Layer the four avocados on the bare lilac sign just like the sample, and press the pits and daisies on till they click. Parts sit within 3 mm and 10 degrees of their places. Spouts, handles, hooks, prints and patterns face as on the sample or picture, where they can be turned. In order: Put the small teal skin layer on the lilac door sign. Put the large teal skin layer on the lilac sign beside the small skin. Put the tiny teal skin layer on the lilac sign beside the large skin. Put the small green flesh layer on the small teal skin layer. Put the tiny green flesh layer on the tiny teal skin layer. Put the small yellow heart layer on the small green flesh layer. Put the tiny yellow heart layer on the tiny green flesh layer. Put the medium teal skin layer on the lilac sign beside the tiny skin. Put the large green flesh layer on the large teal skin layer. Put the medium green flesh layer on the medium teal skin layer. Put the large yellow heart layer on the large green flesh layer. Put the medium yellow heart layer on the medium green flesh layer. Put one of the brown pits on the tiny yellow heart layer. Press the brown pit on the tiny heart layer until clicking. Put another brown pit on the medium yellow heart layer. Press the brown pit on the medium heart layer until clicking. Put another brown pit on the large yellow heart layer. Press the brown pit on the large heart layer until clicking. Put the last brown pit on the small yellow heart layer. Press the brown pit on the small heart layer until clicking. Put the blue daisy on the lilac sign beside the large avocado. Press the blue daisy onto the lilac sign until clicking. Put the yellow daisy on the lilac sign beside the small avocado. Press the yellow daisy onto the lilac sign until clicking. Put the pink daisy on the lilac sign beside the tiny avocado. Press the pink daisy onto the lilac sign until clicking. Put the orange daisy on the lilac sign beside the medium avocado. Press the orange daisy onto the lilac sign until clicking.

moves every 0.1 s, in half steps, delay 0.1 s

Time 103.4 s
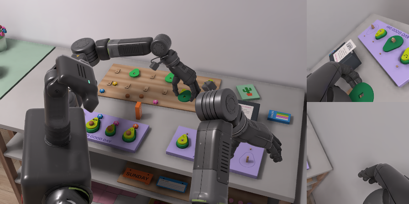C539 R549679410500600500598500520096t515488623i521606624m504606625r487607622l472604602e508672340 L521732538500600500410500543046t515483624i524421625m506422625r490457556l478458551e425696566

L573498411e590490479
L573496411502498499500e590486473
L573496411e590488466
L573496411499496498500e594486457
L573498413
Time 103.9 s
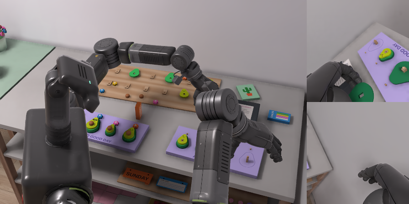C539 R549679410500600500598500520096t515488623i521606624m504606625r487607622l472604602e508672340 L540732516500600500409499542046t515483624i524421625m506422625r490457556l478458551e448694559

L573496413
L571498413500498500500
L571498413t502486497
L568500418501498498500
L564502424501498498500e568494431
